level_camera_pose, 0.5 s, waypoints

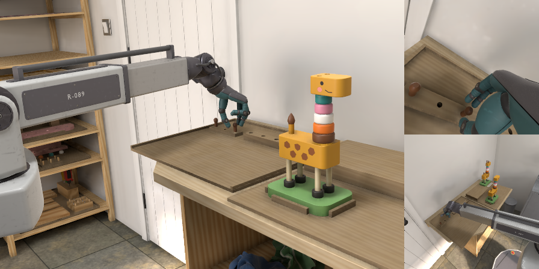R 80 396 1500, 0 100 0, 91 0 41, 27, tips 15 26 122, 24 68 123, 6 69 123, -8 32 78, -18 32 70. Base. Camera 447, -2 27 96, 100 6 0
R520599625500600500591500541027t500500500i500500500m500500500r500500500l500500500 B500500500

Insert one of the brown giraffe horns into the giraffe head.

R520599625500600500591500541017t500505500i500493500m500495500r500499499
